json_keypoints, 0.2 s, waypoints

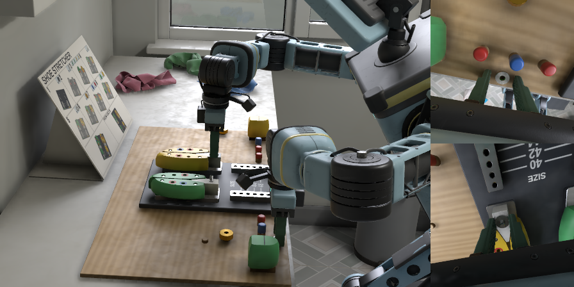R 536 -73 79, 0 0 -100, 0 100 0, 23. L 381 228 22, 0 0 -100, 0 -100 0, 38. Base. Camera 485 1466 757, 3 -92 -39, -100 -5 3
{"right": {"points": [536.2, -73.8, 199.0, 536.2, -94.8, 78.9, 536.2, -52.1, 79.0]}, "left": {"points": [381.4, 228.2, 142.3, 381.0, 198.9, 22.3, 380.8, 257.4, 22.3]}, "base": [0.0, 0.0, 0.000]}

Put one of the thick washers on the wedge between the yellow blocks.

{"right": {"points": [536.7, -74.1, 198.3, 536.2, -99.9, 78.2, 536.2, -47.3, 78.4]}, "left": {"points": [381.6, 227.9, 142.3, 380.9, 218.0, 22.3, 380.9, 238.4, 22.3]}, "base": [0.8, 0.0, 0.000]}
